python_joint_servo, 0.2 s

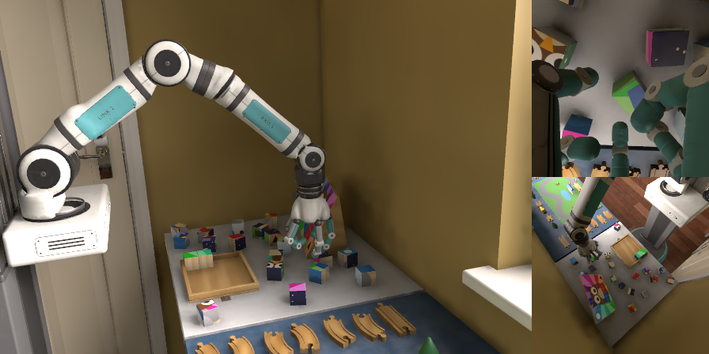R joints 4 47 86 1 47 48, 664 -38 88, -1 1 -100, 62 -79 -1, 45, tips 0 -48 146, 26 -8 108, 13 18 147, -13 17 146, -25 -8 108. Torso joints 632. Base. Camera 258 -1185 631, 24 93 -27, 96 -26 -6
arm.servo_j([0.067, 0.821, 1.508, 0.012, 0.819, 0.831])
arm.gripper.move(0.045)
arm.move_thumb(0.000, -0.048, 0.146)
arm.move_index(0.026, -0.008, 0.108)
arm.move_middle(0.013, 0.018, 0.147)
arm.move_ring(-0.013, 0.017, 0.146)
arm.move_little(-0.025, -0.008, 0.108)
torso.move(0.632)
base.move(0.000, 0.000, 0.000)

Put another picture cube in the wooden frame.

arm.servo_j([0.087, 0.882, 1.410, 0.003, 0.842, 0.798])
arm.move_ring(-0.013, 0.018, 0.146)
